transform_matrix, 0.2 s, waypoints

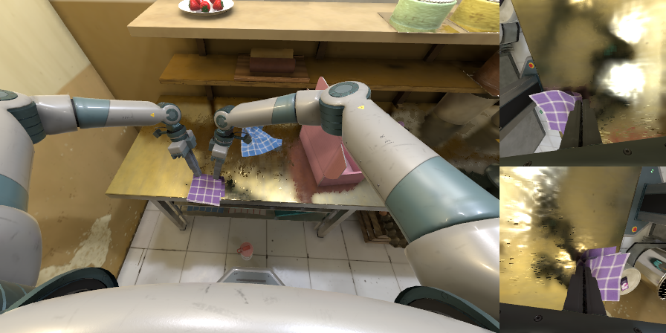R 530 162 34, -28 24 -93, -96 3 29, 3. L 539 242 34, -29 -24 -92, 95 -3 -30, 2. Base. Head 3 54. Camera 130 6 671, 58 3 -82, 5 -100 0
right matrix: -0.101 -0.955 -0.278 0.530 -0.971 0.034 0.236 0.162 -0.216 0.294 -0.931 0.034; gripper: 0.003
left matrix: -0.043 0.955 -0.294 0.539 0.969 -0.031 -0.243 0.242 -0.241 -0.295 -0.924 0.034; gripper: 0.002
base: 0.000 0.000 0.000
head: 0.050 0.948

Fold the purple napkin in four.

right matrix: -0.107 -0.947 -0.304 0.567 -0.970 0.032 0.242 0.163 -0.219 0.321 -0.921 0.027; gripper: 0.000
left matrix: -0.048 0.949 -0.311 0.576 0.969 -0.031 -0.245 0.243 -0.243 -0.313 -0.918 0.026; gripper: 0.000
base: -0.001 0.000 0.000
